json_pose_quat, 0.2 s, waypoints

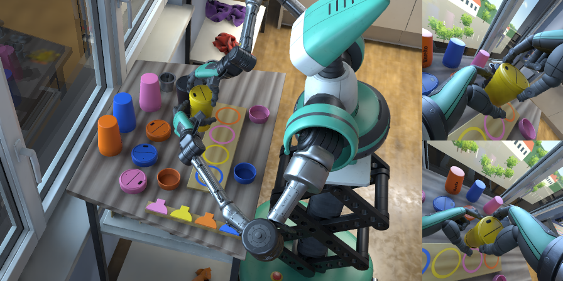R 430 18 201, 4 -2 -100, 92 -38 5, 74, tips 20 4 125, 23 93 126, 5 93 125, -11 43 56, -22 42 51. L 439 31 137, -33 -88 -34, -93 36 -3, 93, tips 15 6 124, 24 -101 126, 6 -104 126, -10 -41 62, -21 -39 56. Base. Camera 173 1259 1333, 12 -68 -72, -97 -23 5
{"right": {"position": [0.430, 0.018, 0.201], "rotation": [0.022, 0.831, 0.556, 0.011], "gripper": 0.074, "thumb": [0.020, 0.004, 0.125], "index": [0.023, 0.093, 0.126], "middle": [0.005, 0.093, 0.125], "ring": [-0.011, 0.043, 0.056], "little": [-0.022, 0.042, 0.051]}, "left": {"position": [0.439, 0.031, 0.137], "rotation": [0.466, 0.459, -0.679, 0.334], "gripper": 0.093, "thumb": [0.015, 0.006, 0.124], "index": [0.024, -0.101, 0.126], "middle": [0.006, -0.104, 0.126], "ring": [-0.010, -0.041, 0.062], "little": [-0.021, -0.039, 0.056]}, "base": [0.000, 0.000, 0.000]}

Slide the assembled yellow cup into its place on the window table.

{"right": {"position": [0.426, 0.021, 0.200], "rotation": [0.018, 0.787, 0.616, 0.010], "gripper": 0.058, "thumb": [0.018, 0.061, 0.109], "index": [0.021, 0.063, 0.124], "middle": [0.006, 0.062, 0.119], "ring": [-0.010, 0.043, 0.056], "little": [-0.021, 0.041, 0.051]}, "left": {"position": [0.464, 0.062, 0.150], "rotation": [0.449, 0.489, -0.682, 0.308], "gripper": 0.082, "thumb": [0.015, 0.001, 0.124], "index": [0.024, -0.095, 0.125], "middle": [0.006, -0.096, 0.125], "ring": [-0.010, -0.041, 0.064], "little": [-0.021, -0.039, 0.060]}}
